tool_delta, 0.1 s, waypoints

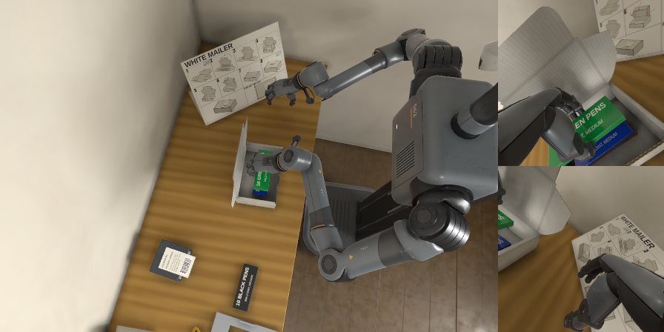R 121 1177 686, 0 100 0, -99 0 16, 70, tips 17 4 124, 28 90 125, 6 90 125, -16 90 121. L 46 1193 409, 0 100 0, 99 0 -17, 51, tips 17 -11 124, 26 -79 125, 6 -79 124, -15 -78 121. Base. Camera 1309, -1 94 33, 100 1 0

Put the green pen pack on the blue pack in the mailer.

R499501500500501499499t500499500i500500500m500500500r500500500 L501499527500500500485t500487499i500506500m500504499r500502499 B500500500
